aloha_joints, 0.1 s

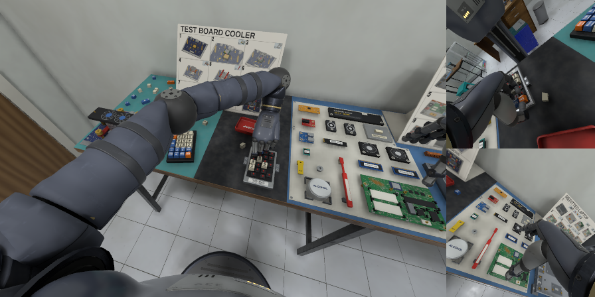R joints 83 94 -60 135 -102 82 -129, 400 -370 1037, 1 0 -100, 99 -17 1, 96, tips 15 -12 123, 21 106 124, 4 106 125, -13 107 122, -28 104 102. L joints 84 -8 -91 43 114 -111 -131, 498 -43 877, 0 0 -100, 99 -11 0, 11, tips 18 -28 107, 18 -65 108, 7 -44 67, -10 -41 59, -22 -41 53. Torso joints 631. Base. Camera 125 12 1336, 61 10 -78, 16 -99 0
[1.468, -0.141, -1.593, 0.749, 1.983, -1.943, -2.288, 0.12, 0.018, -0.028, 0.107, 0.018, -0.065, 0.108, 0.007, -0.044, 0.067, -0.010, -0.041, 0.059, -0.022, -0.041, 0.053, 1.455, 1.645, -1.052, 2.354, -1.783, 1.436, -2.252, 1.00, 0.015, -0.012, 0.123, 0.021, 0.106, 0.124, 0.004, 0.106, 0.125, -0.013, 0.107, 0.122, -0.028, 0.104, 0.102, 0.631, 0.000, 0.000, 0.000]

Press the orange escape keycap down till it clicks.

[1.489, -0.139, -1.591, 0.761, 1.962, -1.924, -2.285, 0.24, 0.017, -0.020, 0.107, 0.016, -0.074, 0.107, 0.007, -0.044, 0.072, -0.010, -0.042, 0.061, -0.021, -0.039, 0.056, 1.455, 1.646, -1.052, 2.354, -1.783, 1.435, -2.253, 1.00, 0.015, -0.012, 0.123, 0.021, 0.106, 0.124, 0.004, 0.106, 0.125, -0.013, 0.107, 0.122, -0.028, 0.104, 0.102, 0.631, 0.000, 0.000, 0.000]
